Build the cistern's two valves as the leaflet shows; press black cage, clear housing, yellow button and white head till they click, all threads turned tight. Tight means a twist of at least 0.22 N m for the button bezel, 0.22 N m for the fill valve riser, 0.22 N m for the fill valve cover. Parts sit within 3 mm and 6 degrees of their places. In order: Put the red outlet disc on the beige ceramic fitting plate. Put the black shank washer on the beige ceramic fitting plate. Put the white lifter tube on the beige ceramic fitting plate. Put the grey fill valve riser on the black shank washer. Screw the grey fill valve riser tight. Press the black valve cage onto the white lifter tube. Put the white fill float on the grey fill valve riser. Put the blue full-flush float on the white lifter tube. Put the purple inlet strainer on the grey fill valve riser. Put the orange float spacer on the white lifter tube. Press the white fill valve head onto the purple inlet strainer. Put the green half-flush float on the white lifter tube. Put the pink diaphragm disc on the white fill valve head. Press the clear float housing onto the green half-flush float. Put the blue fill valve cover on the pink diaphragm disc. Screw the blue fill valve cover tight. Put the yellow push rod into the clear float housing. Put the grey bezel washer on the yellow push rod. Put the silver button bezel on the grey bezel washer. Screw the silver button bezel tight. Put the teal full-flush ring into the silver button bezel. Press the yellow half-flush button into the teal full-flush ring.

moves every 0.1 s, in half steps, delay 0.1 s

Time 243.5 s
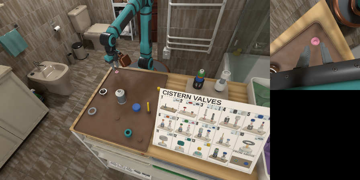C548 R445670461500600500567500575028

R502534504
R501540503
R501536503
R502526501
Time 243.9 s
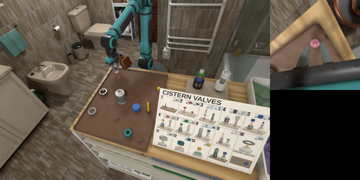C548 R445676461500600500567500575028

hold
R502504501
hold
R501498503500500500472
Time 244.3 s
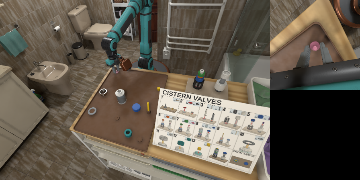C548 R445679461500600500567500575028

R501498503
hold
hold
hold
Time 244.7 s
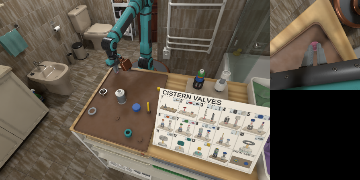C548 R445679461500600500567500575011

hold
R501488503
R502474501
R502456501
R508442498
R529434490
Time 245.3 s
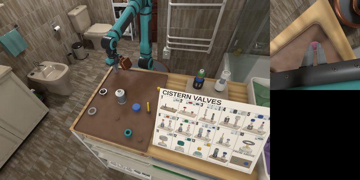C548 R445675461500600500567500575011

R555434479
R582436468
R604440459
R616444455
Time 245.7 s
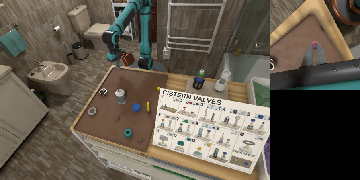C548 R452665458500600500567500575011

R619450453
R622454452
R623458450
R626460449
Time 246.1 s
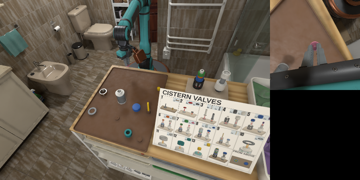C548 R475655449499600500567500575011

R626462449
R626464449
R624466448
R625468451
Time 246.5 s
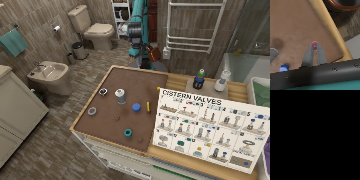C548 R496649441499600500567500575011

R626470449
R626470449
R626472449
R626472449
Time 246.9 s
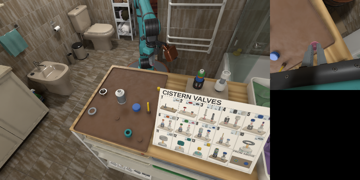C548 R517644432499600500567500575011

R627474448
R627476448
R627478448
R627478448
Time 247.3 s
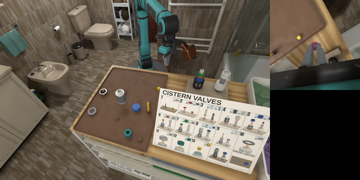C548 R538640424500600500567500575011

R627478448
R627480448
R624482448
R624484448
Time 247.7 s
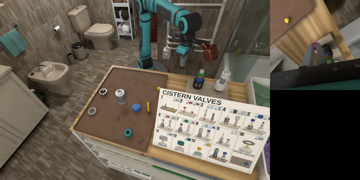C548 R560637415500600500567500575011

R625486447
R627488448
R626490449
R623494450
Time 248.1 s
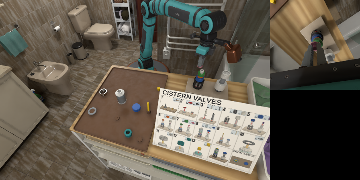C548 R582634406500600500567500575011

R618498452
R603504457
R586508465
R558510477
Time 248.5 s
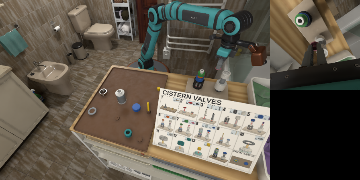C548 R602635398500600500567500575011

R537508485
R517504494
hold
hold
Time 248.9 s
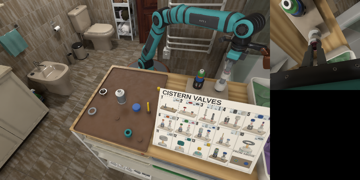C548 R609636395500600500567500575011

R497498501
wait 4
R495496501
hold
hold
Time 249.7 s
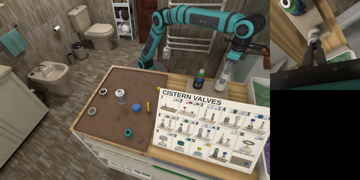C548 R608636395500600500567500575011

R496496502
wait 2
R498500503
R499504502
R499506502
